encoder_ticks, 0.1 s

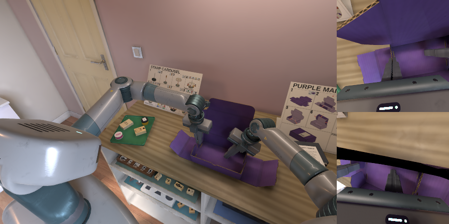R joints 79 32 -83 89 -82 72 -135, 641 -71 15, -6 42 -90, 14 -89 -43, 0. L joints 94 25 -97 102 84 -83 85, 617 72 53, 15 2 -99, 11 -99 0, 2. Torso joints 662. Base. Camera 75 -257 755, 57 54 -62, 63 -77 -10
2950,2417,1099,3063,1120,2868,508,0,3117,2327,946,3212,2999,1101,3010,2,662,0,0,2048

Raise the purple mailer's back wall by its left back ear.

2937,2411,1086,3052,1103,2860,508,0,3091,2324,935,3208,2980,1112,3040,3,660,0,0,2048
